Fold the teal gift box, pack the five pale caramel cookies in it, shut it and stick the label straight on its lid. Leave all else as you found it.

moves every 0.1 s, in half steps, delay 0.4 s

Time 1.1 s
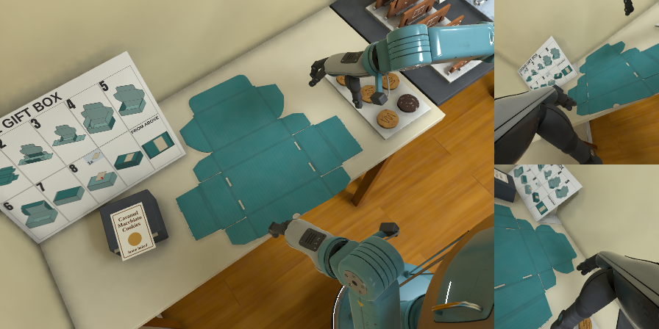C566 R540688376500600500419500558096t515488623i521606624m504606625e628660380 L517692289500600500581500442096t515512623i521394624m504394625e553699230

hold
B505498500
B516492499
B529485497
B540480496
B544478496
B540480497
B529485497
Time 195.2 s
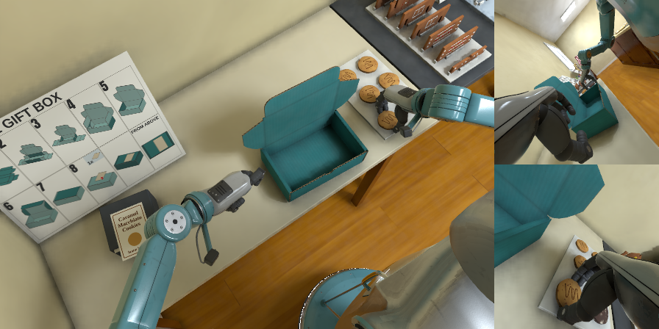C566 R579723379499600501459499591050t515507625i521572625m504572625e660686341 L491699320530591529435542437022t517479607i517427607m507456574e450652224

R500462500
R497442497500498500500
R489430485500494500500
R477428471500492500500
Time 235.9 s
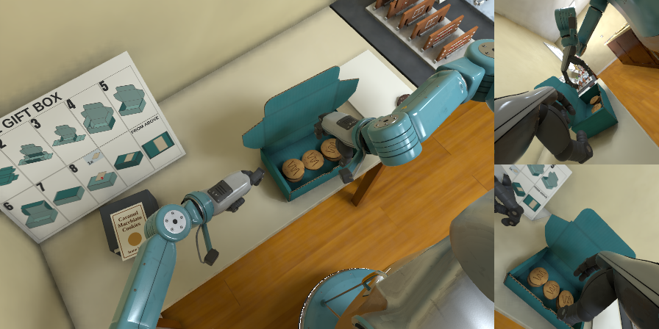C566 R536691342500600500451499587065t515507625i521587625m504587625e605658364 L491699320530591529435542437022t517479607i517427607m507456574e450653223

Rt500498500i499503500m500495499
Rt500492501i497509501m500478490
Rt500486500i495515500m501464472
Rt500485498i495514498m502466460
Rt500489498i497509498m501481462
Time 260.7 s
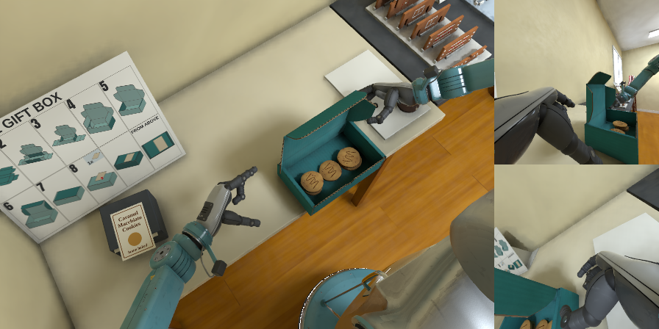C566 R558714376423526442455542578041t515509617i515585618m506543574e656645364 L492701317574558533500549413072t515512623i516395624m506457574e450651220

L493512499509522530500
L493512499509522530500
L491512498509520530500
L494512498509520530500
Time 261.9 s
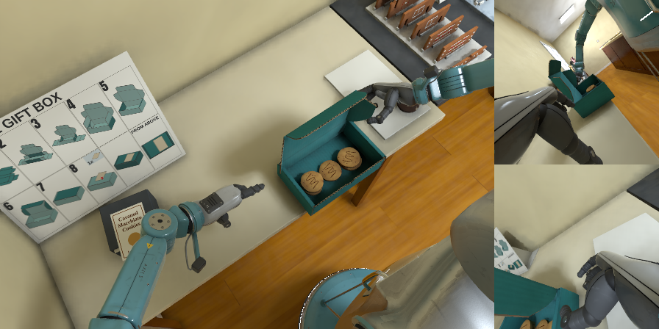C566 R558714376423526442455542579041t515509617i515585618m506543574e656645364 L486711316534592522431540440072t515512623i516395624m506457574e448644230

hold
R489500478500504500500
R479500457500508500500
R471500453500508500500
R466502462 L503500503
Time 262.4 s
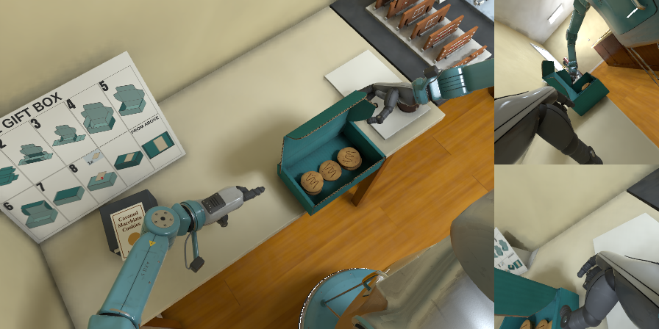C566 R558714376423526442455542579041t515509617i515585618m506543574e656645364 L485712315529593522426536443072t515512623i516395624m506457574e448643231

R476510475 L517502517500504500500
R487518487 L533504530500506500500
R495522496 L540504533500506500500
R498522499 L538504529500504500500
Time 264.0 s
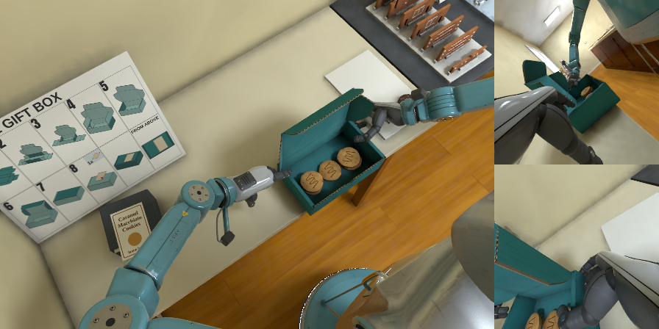C566 R550717365421525445458543580043t519507617i515585618m506543574e658658360 L501714327530593520423536447071t515512623i516395624m506457574e449645247

Rt488505499 Li500499500
hold
hold
Rt488504498
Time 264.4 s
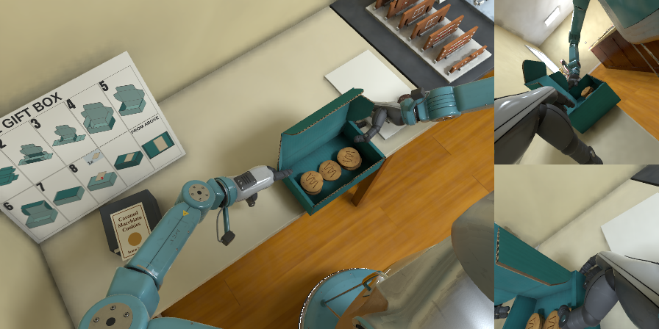C566 R550717365421525445458544580042t518507617i515585618m506543574e658657360 L501714327530593520423536447071t515512623i515395624m506457574e449645247

hold
Rt488504498 Li500499500
Rt488504499
hold
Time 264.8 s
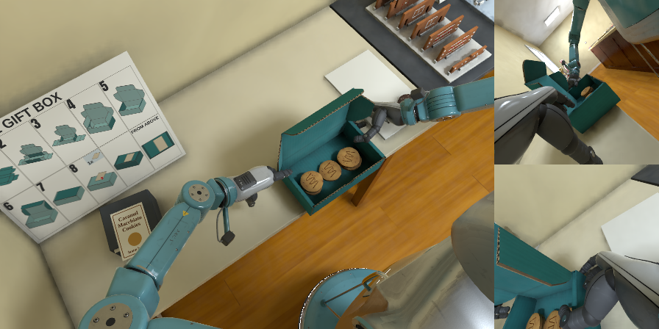C566 R550717365421526445458544580041t517508617i515585618m506543574e658657360 L501714327530593520423536447071t515512623i515395624m506457574e449645247

L496500499
Rt488504499 L480500486
L463500475
L452498476
L452498486
L468500510
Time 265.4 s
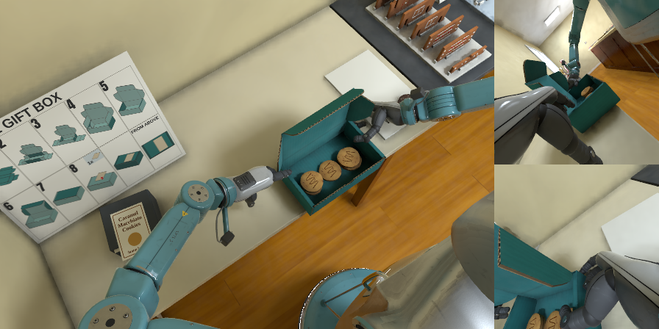C566 R550717365421526445459544580041t516508617i515585618m506543574e658657360 L500713327530593520423536447071t515512623i515395624m506457574e449645247

Rt487504499 L490500528
L513502531
L527502527
L530502520
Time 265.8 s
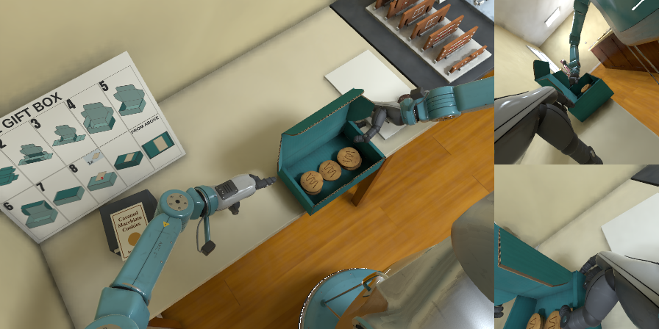C566 R550717365421526445459544580041t516508617i515585618m506543574e658657360 L491713323530593521423536447071t515512623i515395624m506457574e448645240

L528502513
L527502504
L523500498
L519500492i500496499
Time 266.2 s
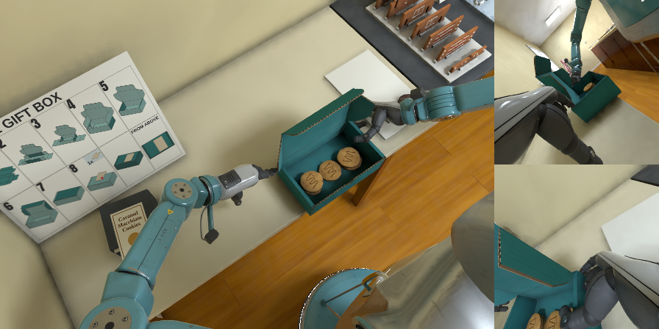C566 R550717365421526445459544580041t516508617i515585618m506543574e658657360 L493713328530593520423536447071t515512623i515395624m506457574e449645246

L514500493i500495498
L508500496i500495498
hold
Rt486505498 Li500496499
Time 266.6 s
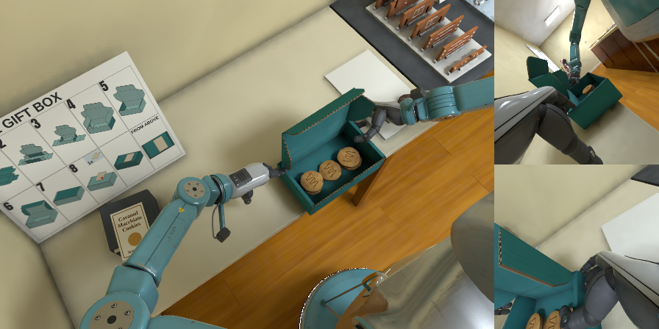C566 R550717365421526445459544580041t516508617i515585618m506543574e658657360 L499713329530593520423536447070t515512623i515398625m506457574e449645248

hold
hold
hold
Li500498499
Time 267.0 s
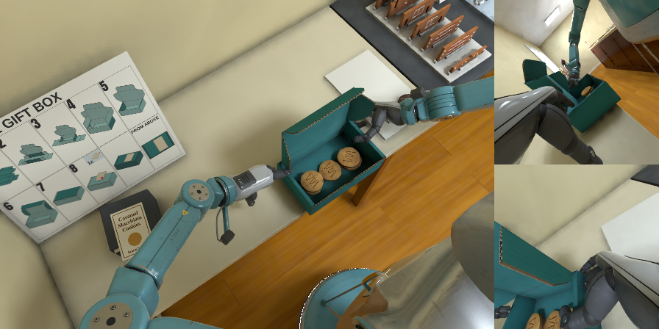C566 R550717365421526445459544580041t516508617i515585618m506543574e658657360 L501713328530593520423536447072t515512623i515394623m506457574e449645247

Rt487504499 Lt503486501
Lt504479502
Lt503479501
Lt502485500
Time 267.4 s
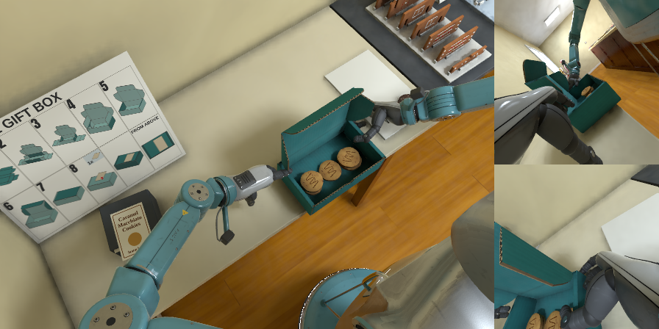C566 R550717365421526445459544580041t515509617i515585618m506543574e658657360 L501713328530593520423536447072t515512623i515394624m506457574e449645247

hold
hold
Rt487505499
hold
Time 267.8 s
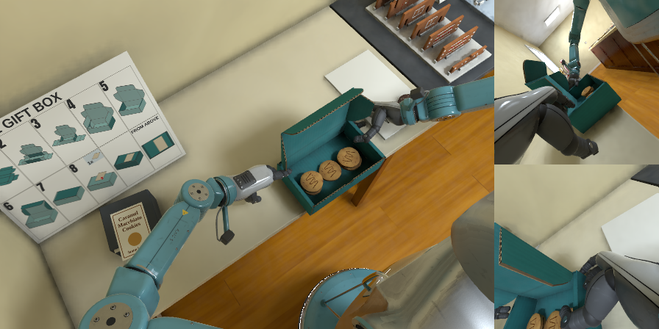C566 R550717365421526445459544580041t515508617i515585618m506543574e658657360 L501713328530593520423536447050t519491625i516396624m506457574e449645247

hold
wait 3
L499502502
hold
L500502503
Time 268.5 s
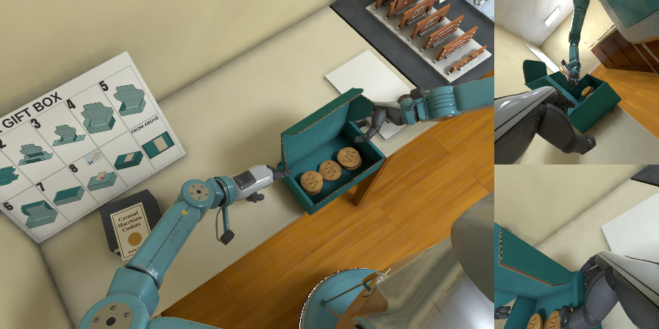C566 R550717365421526445459544580042t515508617i515585618m506543574e658657360 L501713328530593520423536447044t520485625i516396624m506457574e449645247

hold
Rt488506498
hold
L504498498497490497500
L509496495493476496500
L512498492491470495500
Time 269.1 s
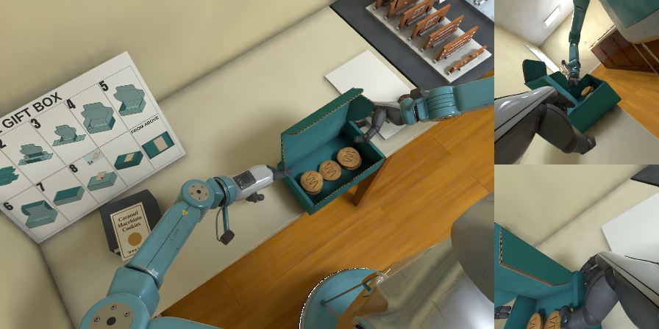C566 R550717365421526445459544580041t515508617i515585618m506543574e658657360 L501714328530593520423536447044t520485625i516396624m506457574e449645247

L510498490489468494500
L510498490489468494500
Rt487504499 L512498492491468495500
L515498491489470494500
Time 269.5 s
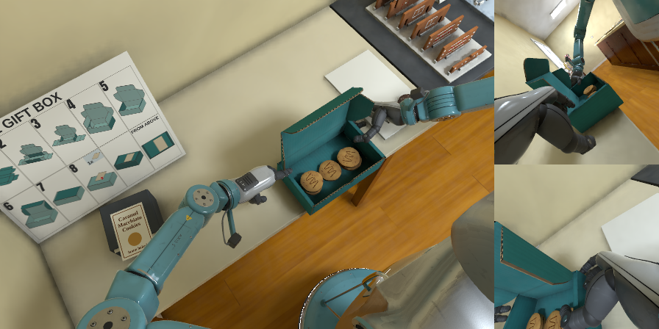C566 R550717365421526445459544580040t515509617i515585618m506543574e658657360 L502713327529593521428536440044t520485625i516396624m506457574e449644246

L515498494489470494500
L515498494488470495500
L514496496490470497500
L514496496491468495500e505478519
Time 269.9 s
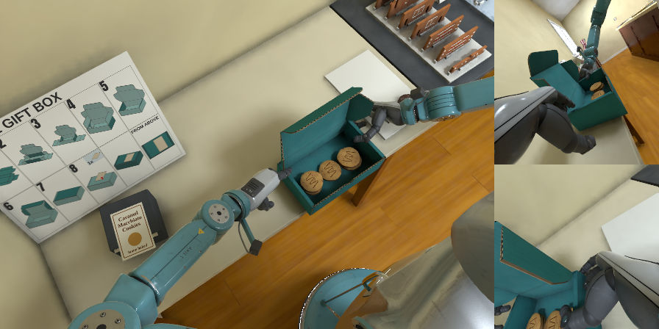C566 R550717365421526445459544580041t515509617i515585618m506543574e658657360 L505713324528594521449533420044t520485625i516395624m506457574e448638244

L514498496489468494500e504492517
L515498497488470495500e503498515
L516496500490470497500e504506517
L516496500491468495500e501514511
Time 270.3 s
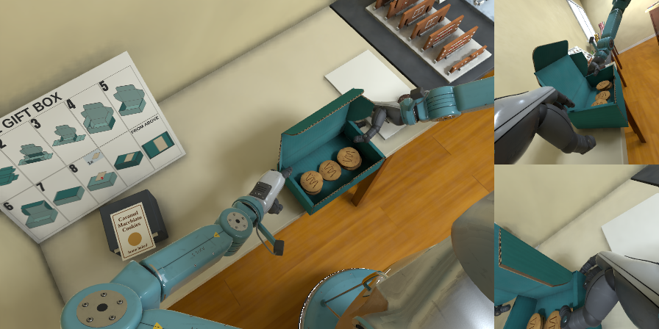C566 R550717365421526445459544580041t515508617i515585618m506543574e658657360 L508712323527594520467528410044t520485625i515395624m506457574e449630249

L516496500491468495500e501518514
L516496500489470494500e504522517
L516496503489470494500e505524519
L515496504491468495500
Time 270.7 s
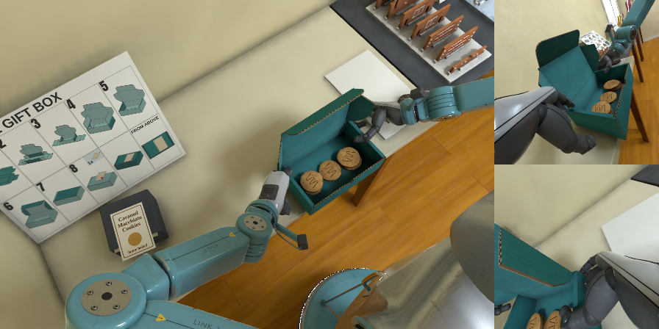C566 R550717365421526445459544580041t515508617i515585618m506543574e658657360 L511711322526595519494521402045t520485625i515394624m506457574e450630252

L516496503491468495500
L515496504491470495500
L515496507491470495500
L514496509489468494500
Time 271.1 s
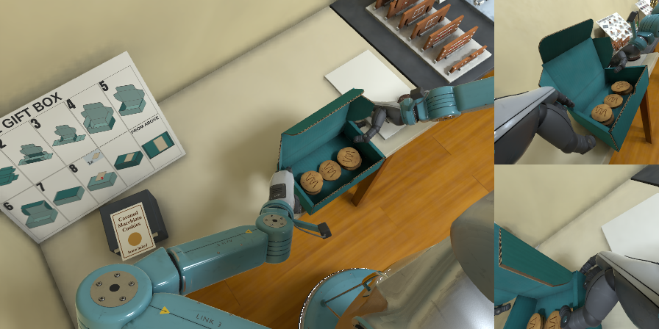C566 R550717365421526445459544580041t515508617i515585618m506543574e658657360 L515710322525595518518513403045t519485625i515394624m506457574e450634256

L514496509489470494500e524502546
L508496506494480498500e517498532
Le509496515
hold
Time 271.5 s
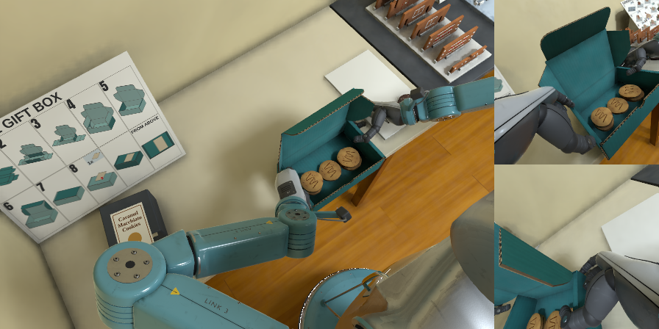C566 R550717365421526445459544580041t515508617i515585618m506543574e658657360 L518709323525595517541506409045t519485625i515394624m506457574e453637264

hold
L497498495500510497500
L491496485498520493500
L486492476498526490500
